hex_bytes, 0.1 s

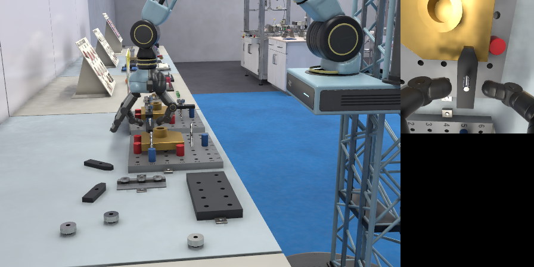R -161 356 1400, 0 100 0, -99 0 -12, 38, tips 0 -32 157, 30 109 170, 0 29 160, -30 107 170. Base. Camera 427, 0 27 96, 100 1 0

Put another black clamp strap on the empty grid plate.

88082E7777FD80181CBEE8008008008008217E48008008008008377DC800800800
